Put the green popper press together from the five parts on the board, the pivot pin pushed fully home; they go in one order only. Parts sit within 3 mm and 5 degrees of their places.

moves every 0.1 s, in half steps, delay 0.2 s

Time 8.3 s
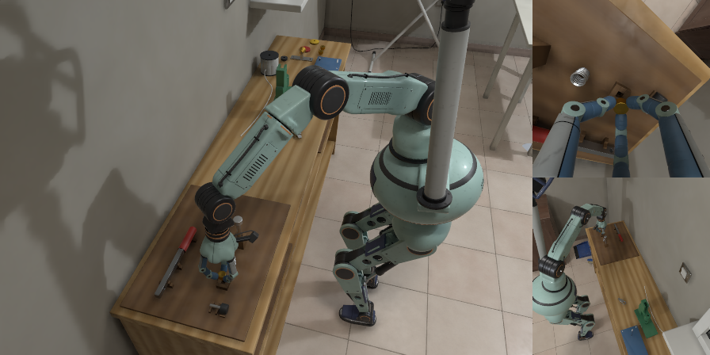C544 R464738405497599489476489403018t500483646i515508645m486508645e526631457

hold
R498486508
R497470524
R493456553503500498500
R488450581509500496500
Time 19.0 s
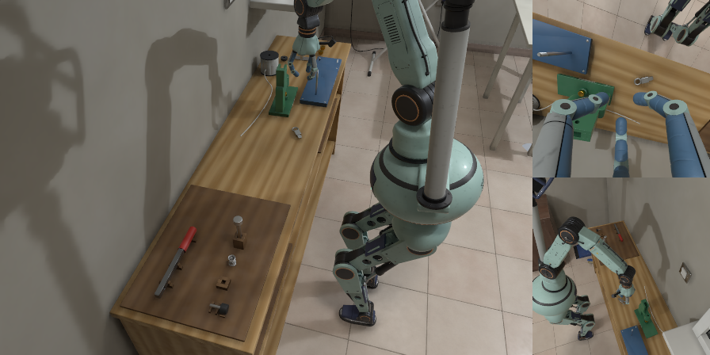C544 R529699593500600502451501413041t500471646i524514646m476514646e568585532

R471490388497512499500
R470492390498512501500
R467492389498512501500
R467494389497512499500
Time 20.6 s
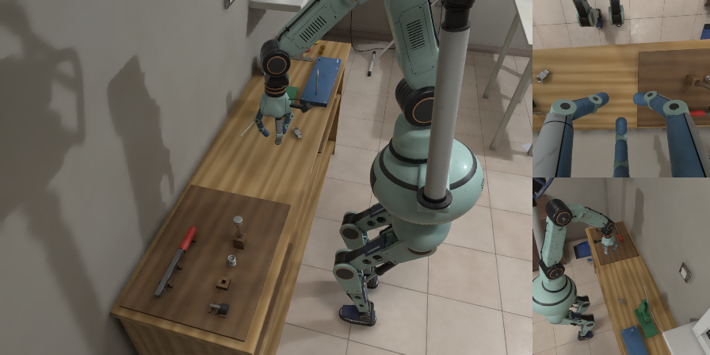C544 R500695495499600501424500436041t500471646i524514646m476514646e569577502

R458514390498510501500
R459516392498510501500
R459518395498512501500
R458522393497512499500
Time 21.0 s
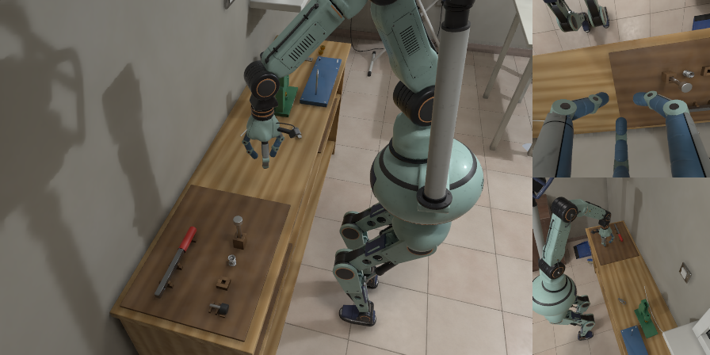C544 R491697472500600501418500442041t500471646i524514646m476514646e559582495

R458528398497512499500
R459534399498512501500
R459542402498510501500
R458554408498510501500
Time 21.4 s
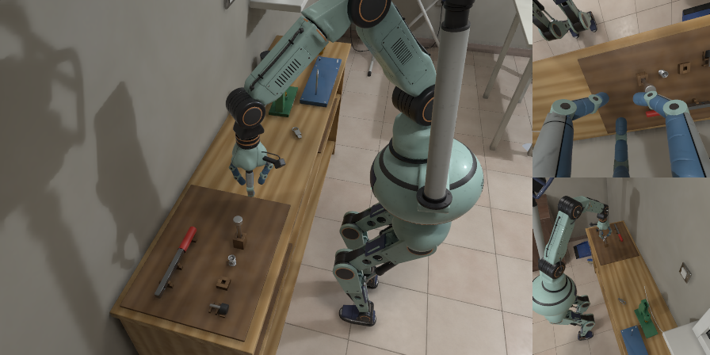C544 R483702450500600501413501450041t500471646i524514646m476514646e548590485

R459566416498512501500
R463578429498512501500
R466588441499510503500
R473592458499510503500
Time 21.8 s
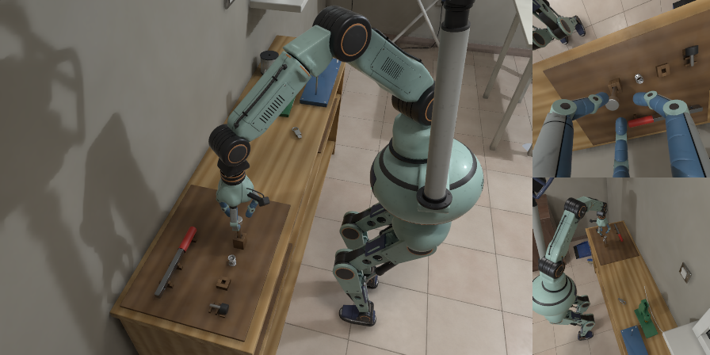C544 R474715431500600501409501458041t500471646i524514646m476514646e537603472

R481586472497508502500
R490566485
R495544493
R499518498
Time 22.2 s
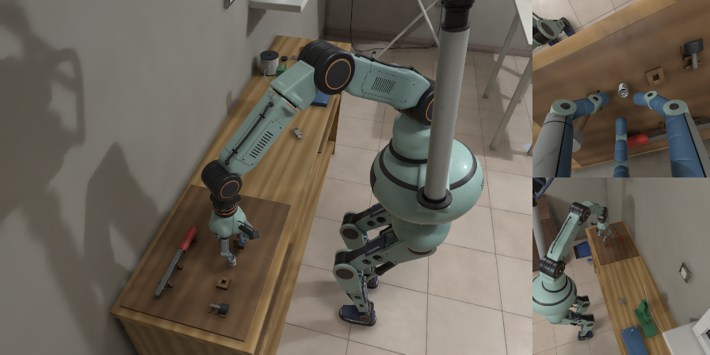C544 R469733422500600500407500464041t500471646i524514646m476514646e529619464

hold
R500500500
hold
R500504500
R498512501
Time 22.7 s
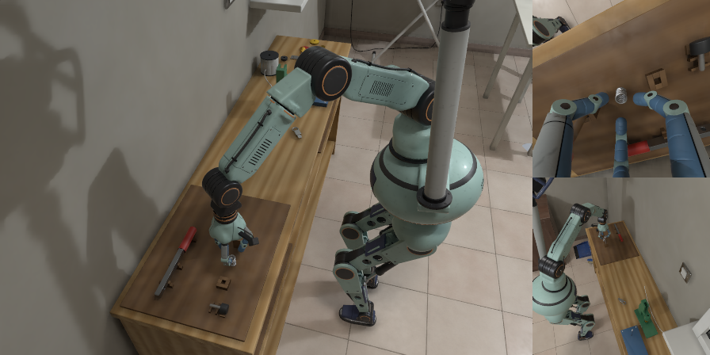C544 R469737422499600499407499464041t500471646i524514646m476514646e527622462

R498524501t500505500i496498500m503498500
R500530500
R500532500t500505500i496498500m503498500
R500524500t500505500i496498500m503498500
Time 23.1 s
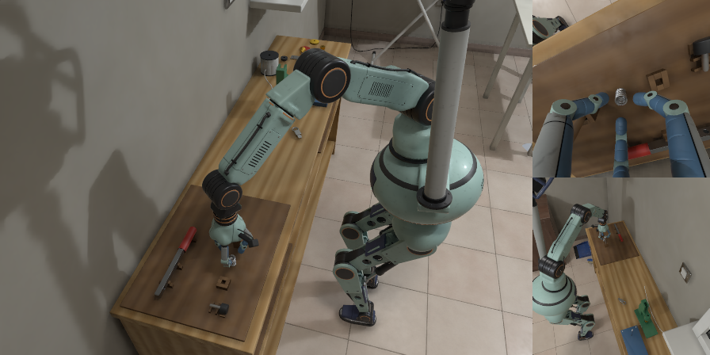C544 R469739422499600499407499464039t500472646i524514646m476514646e527624462

R500514500t500505500i496498500m503498500
R500506500t500505500i496498500m503498500
Rt500505500i496497500m504498500
Rt500505500i496497500
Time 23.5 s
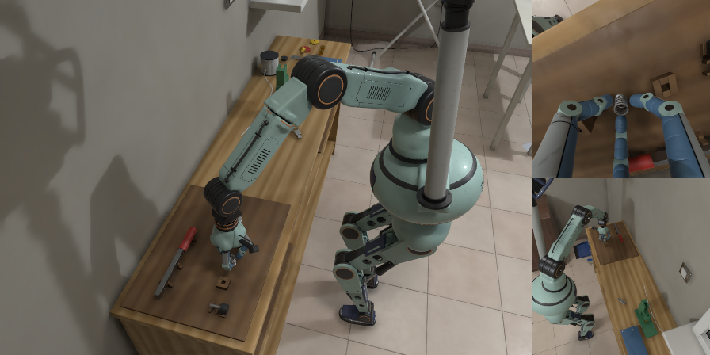C544 R469744422499600500407499464028t500479646i519511646m480511646e525627461

Rt500505500i496497500m504498500
Rt500505500i496498500m504498500
Rt500501500i499499500m501500500
Rt500504498i495497497m504497498
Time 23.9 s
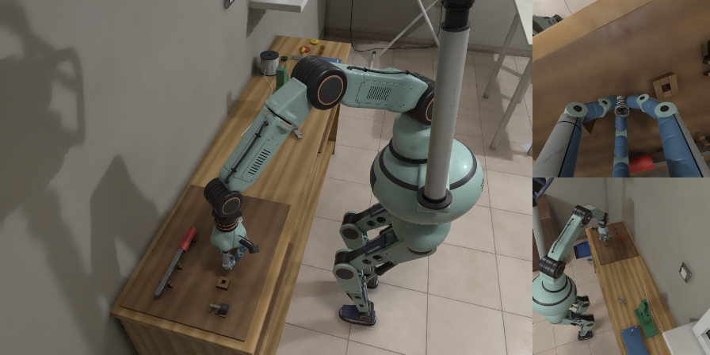C544 R469745422499600499407499464019t500484647i515509647m483510646e525627461

Rt500507496i490494494m508495495
Rt500509495i488493493m511494494
Ri489493494
Ri490494495
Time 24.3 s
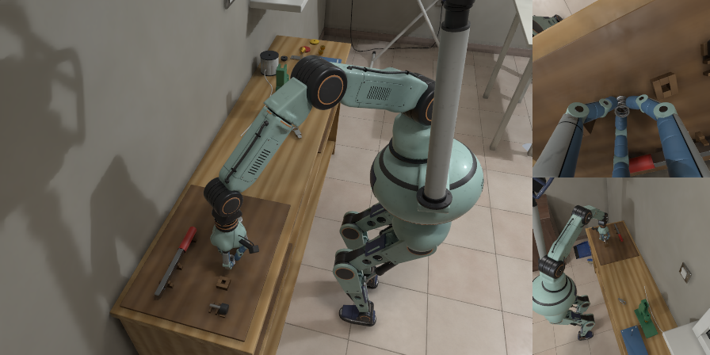C544 R469745422499600499407499464017t500486647i514508646m484509646e525627461

R500494500
R500488500
R500480500
R500474500
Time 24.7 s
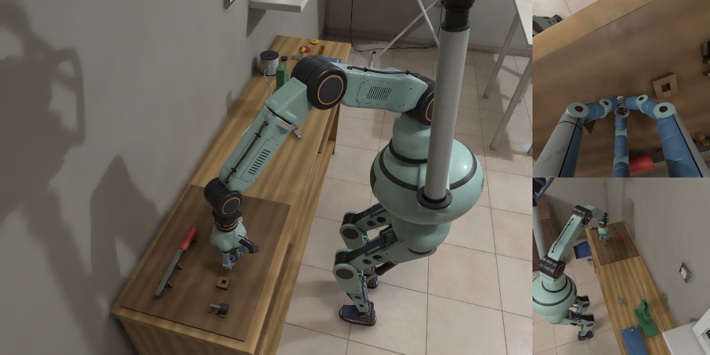C544 R469745422499600499407499464016t500486646i514508646m484509646e525627461

R500472500
R500474500
R500484500
hold
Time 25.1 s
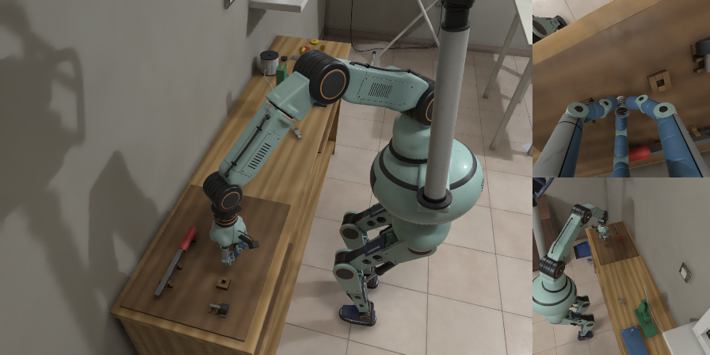C544 R469740422499600499407499464016t500486646i514508646m484509646e527624462

hold
hold
R499484503
R501462504500498500500
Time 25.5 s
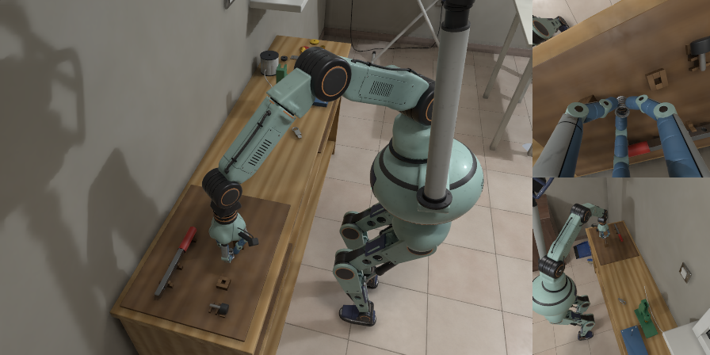C544 R469737422499600499407499464016t500486646i514508646m484509646e527623462

R500430514500494500500
R504410527502490499500
R506404540502488499500
R508404553500488500500
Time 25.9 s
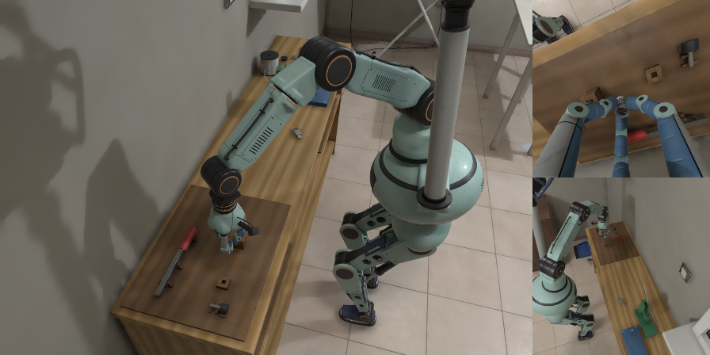C544 R469726424499600499408499461016t500486646i514508646m484509646e530617465

R511416568500488500500
R516426579502486499500
R518440590502486499500
R520450596501488497500t500507497i490493495
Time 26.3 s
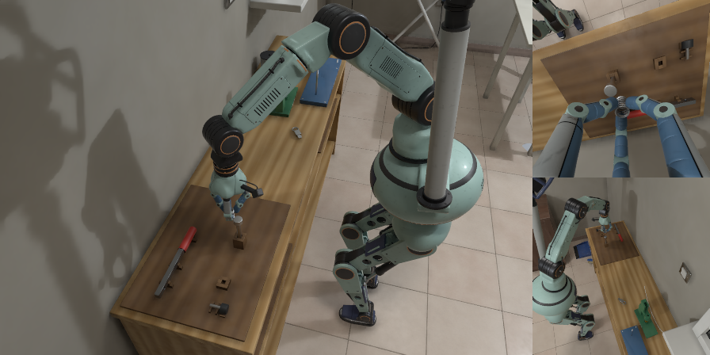C544 R470709435498600499411498453016t500486646i514508646m485509646e537603474

R522458599501488497500
R523464603502488499500
R522470606502488499500
R522472606502488499500
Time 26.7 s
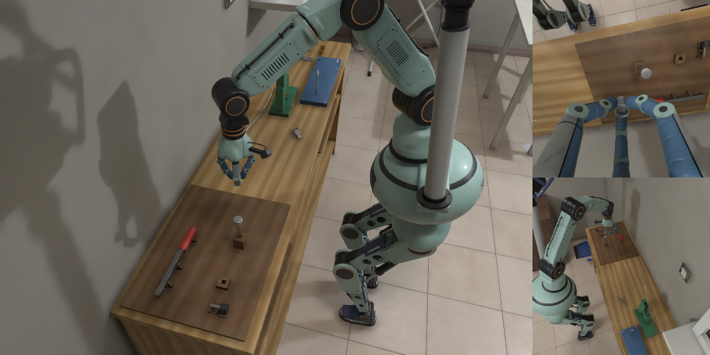C544 R475696458499600499417499444016t500486646i514508646m485509646e545592486

R523476608502488499500
R524478605502488499500
R522480606502486499500
R522482606502486499500
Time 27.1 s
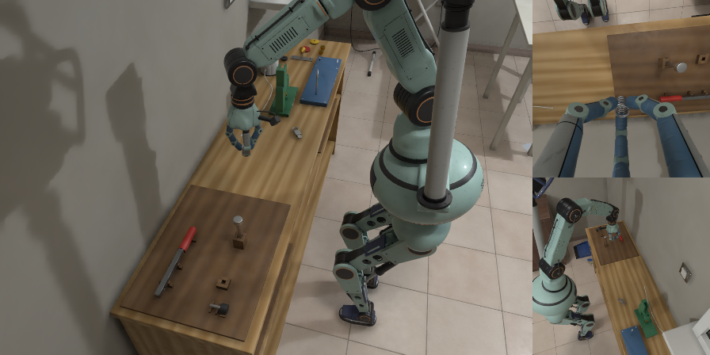C544 R479691479499600500422499437016t500486646i514508646m485509646e554585496

R523484608502488499500
R523486608503488501500
R522488606503488501500
R523488608500488500500
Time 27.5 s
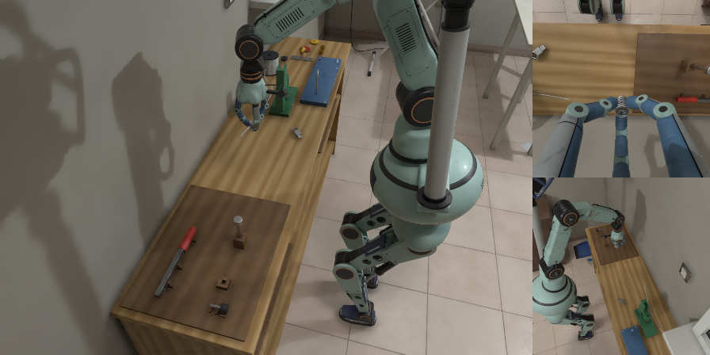C544 R485686505500600500429500429016t500486646i514508646m485509646e561581503

R523488611500488500500
R522490609502488499500
R522492606502486499500
R522494606503486501500
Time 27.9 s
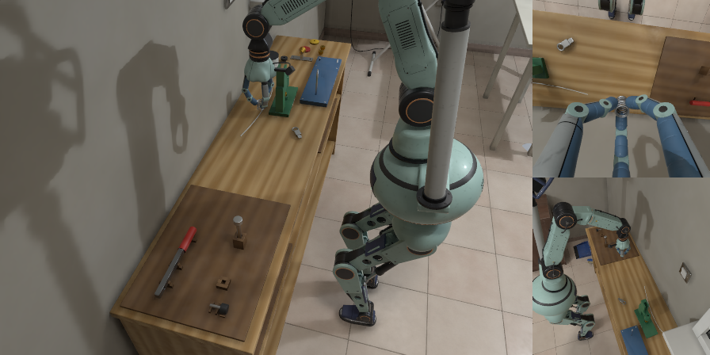C544 R490684529499600499436499423016t500486646i514508646m485509646e565580509

R522494609503488501500
R523494611502488499500
R523496611502488499500
R522500609503488501500
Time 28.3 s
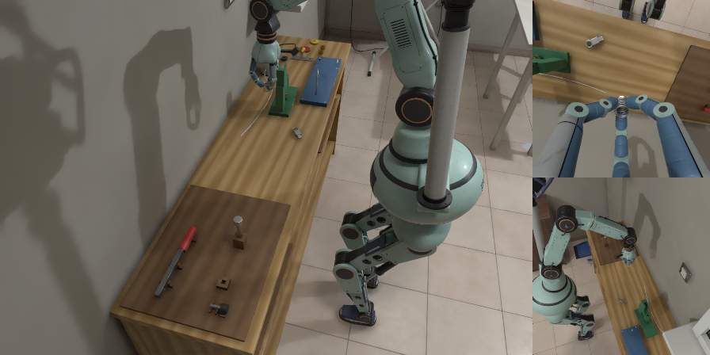C544 R495682553499600500444499417016t500486646i514508646m485509646e565581515

R523500611503488501500
R523502608502488499500
R525506609502488499500
R523510608503488501500
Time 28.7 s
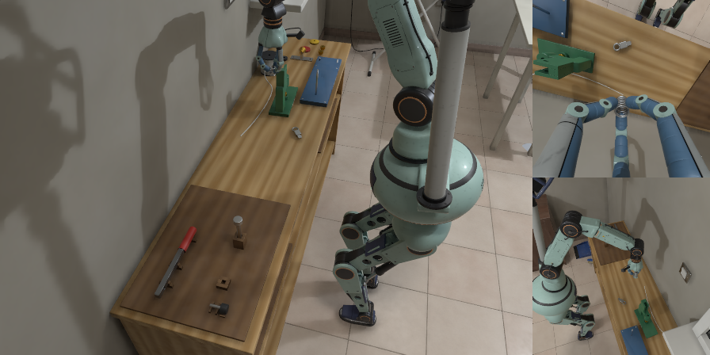C544 R501682577499600500452500412016t500486646i514508646m485509646e563584524

R523512608503486501500
R521518604502486499500
R521526604502488499500
R523532603501488502500
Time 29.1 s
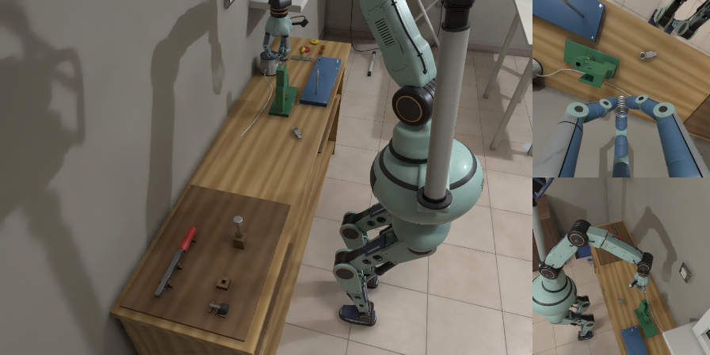C544 R506684600500600500461500408016t500486646i514508646m485509646e560590536

R522544599501488502500
R521558590501488502500
R516572576501488502500
R511576555501490502500
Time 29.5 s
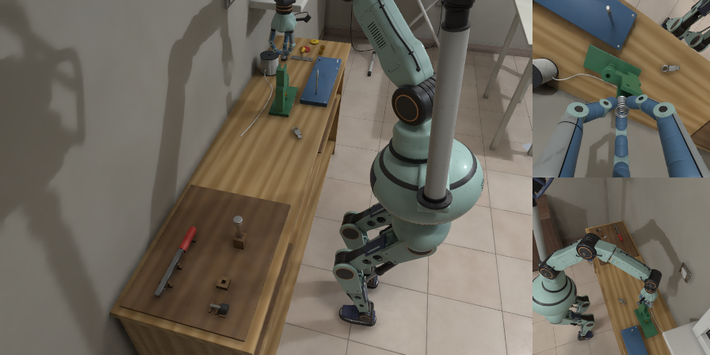C544 R511692622500600500470500405016t500486646i514508646m485509646e557601551

R505572525501494502500
R499560498
R494542485503498501500
R495528482
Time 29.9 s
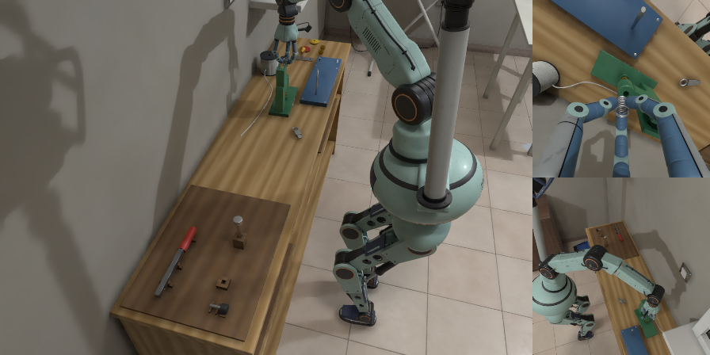C544 R513708632499600499476499403016t500486646i514508646m485509646e556613562

R498512490
hold
hold
R497504499
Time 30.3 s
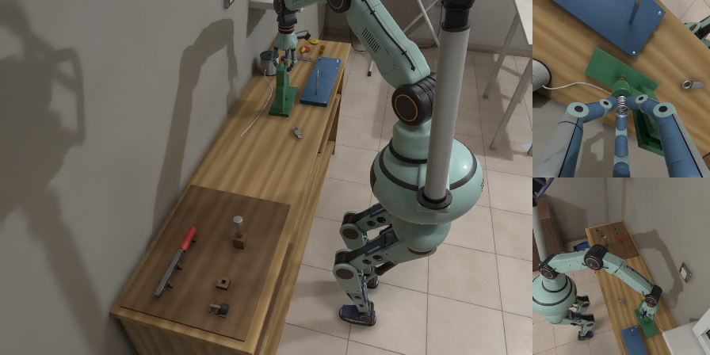C544 R512713629499600500477500403016t500486646i514508646m485509646e555614561

R497510499
R498512501t500508496i489493494m509494496
R500510500
R500508500
hold
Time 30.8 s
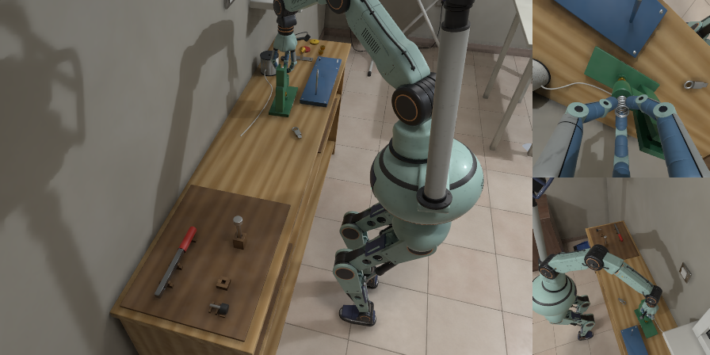C544 R512714629499600500477500403016t500486646i514508646m485509646e554614561

R500502500
hold
hold
hold
Rt500504498i495496497m505497498
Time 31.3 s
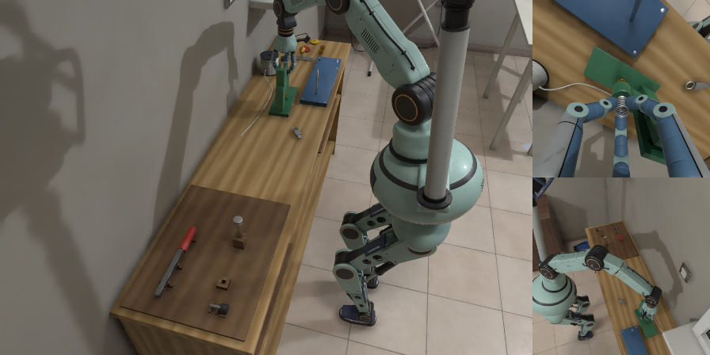C544 R512716629499600500477500403016t500486646i514508646m484509646e554615562

Rt500501500i499500500m501500500
Rt500498500i502501500m498501500
Rt500496500i504502500m496502500
Rt500488500i509505500m491505500
Rt500487500i510506500m490506500
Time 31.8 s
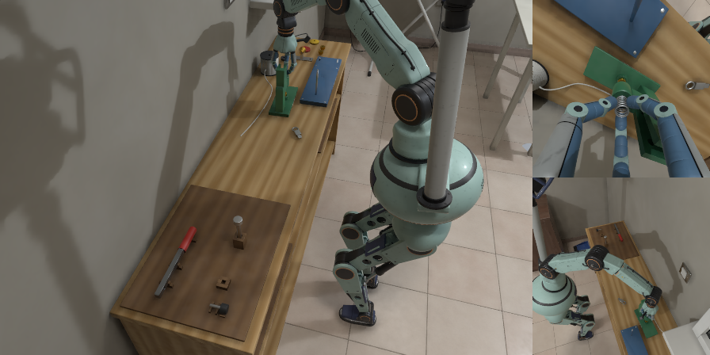C544 R512716629499600500477500403020t500484647i515509647m483509647e554615562

Rt500491500i507504500m495503500
hold
Rm501500500
hold
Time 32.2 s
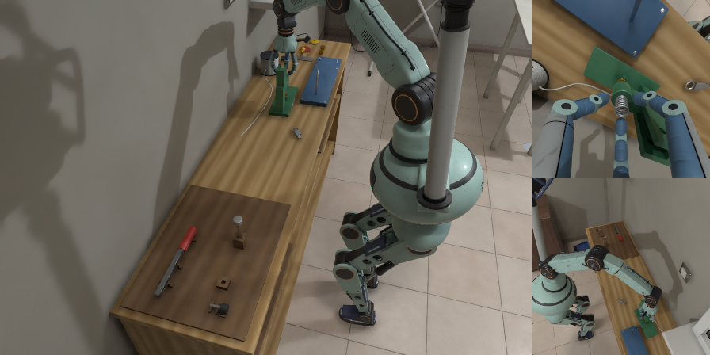C544 R512716629499600500477500403041t500471647i524514647m475514646e554615562

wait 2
R500482500
R500462500
R499436496
R498418490501500497500
R492414471
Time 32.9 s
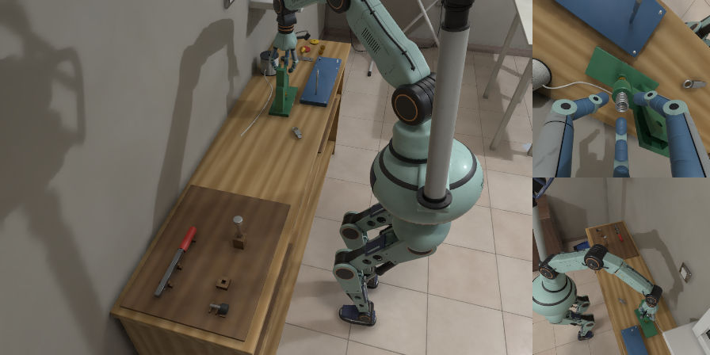C544 R512712629499600500477500403041t500471647i525514647m475514646e555613561

R486430449
R482444425
R480462407
R477476397
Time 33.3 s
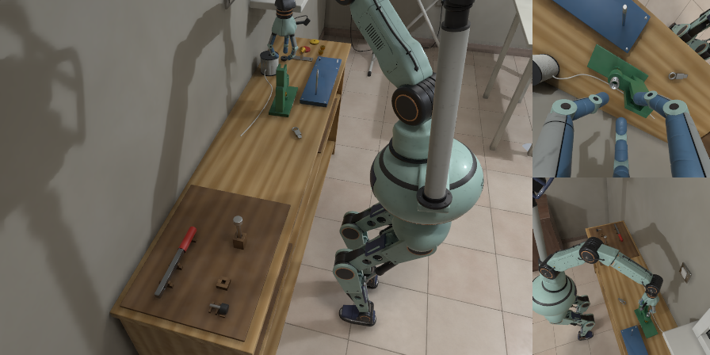C544 R510695623500600501477501403041t500471647i525514647m475514646e557604553

R478486394
R478492394
R478496391
R479500393
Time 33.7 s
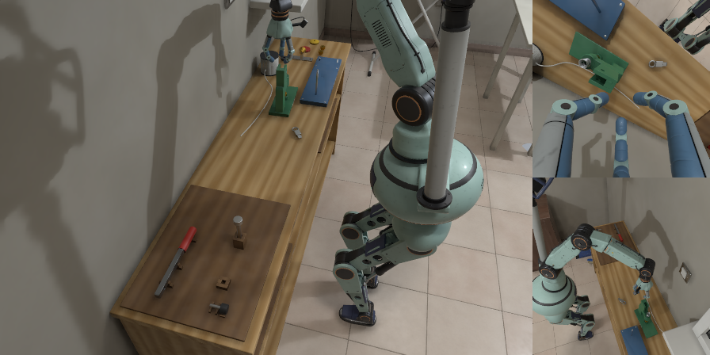C544 R506688601500600501477501403041t500471647i525514647m475514646e558593539

R478504394
R478506394
R478508391
R478508391
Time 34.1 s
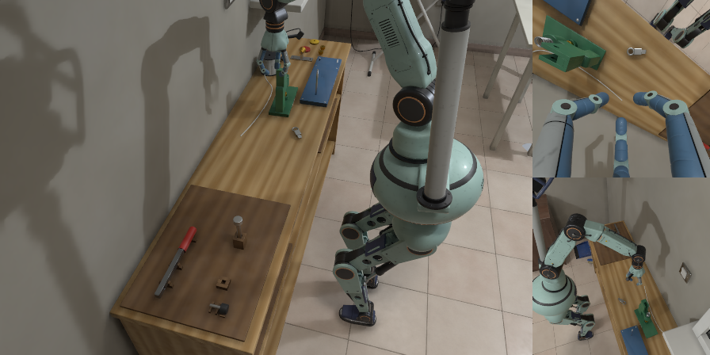C544 R501688578500600501477501403041t500471647i525514647m475514646e561586527

R477508392
R478510394
R479510393
R479510393
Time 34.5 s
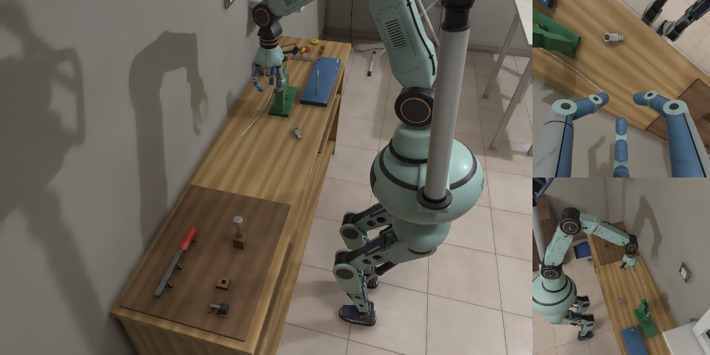C544 R496690554500600501477501403041t500471647i525514647m475514646e562582517

R478512394
R478514394
R477514392
R478514394
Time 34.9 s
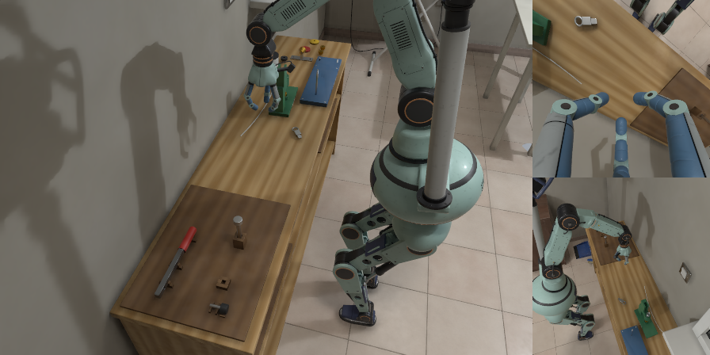C544 R491692531500600501477501403041t500471647i525514647m475514646e562581511

R478514391
R478514394
R478514394
R477516392
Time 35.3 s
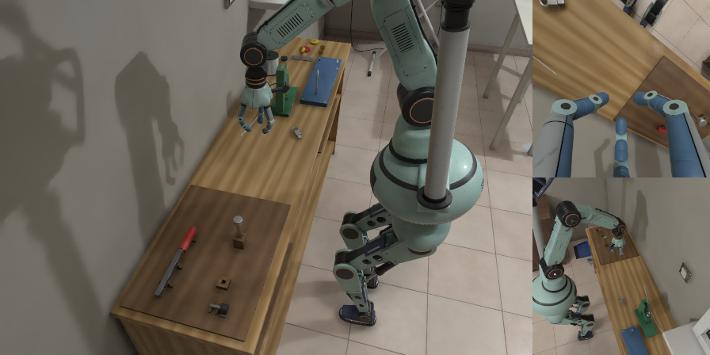C544 R487695507500600501477501403041t500471647i525514647m475514646e559582505

R478516394
R479518396
R479520396
R479520396
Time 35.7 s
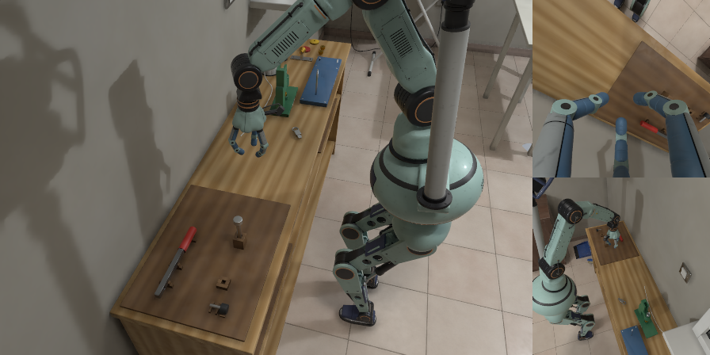C544 R482699484500600501477501403041t500471647i525514647m475514646e553586497

R479522396
R478526394
R478530398
R483536412
